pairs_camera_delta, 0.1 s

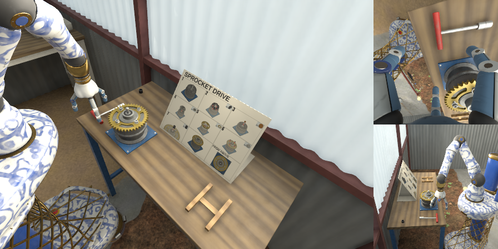R -408 -69 921, -6 68 73, 100 -1 9, 132, tips 0 -74 147, 64 37 147, -64 37 147. Base. Camera 756, 7 -69 -72

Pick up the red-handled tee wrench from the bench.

position x=-30 y=-6 z=+19 rotation rx=+1.1 ry=-16.6 rz=-16.6 grip=+1 thumb thumb_x=+0 thumb_y=+0 thumb_z=+0 index index_x=+0 index_y=+0 index_z=+0 middle middle_x=+0 middle_y=+0 middle_z=+0
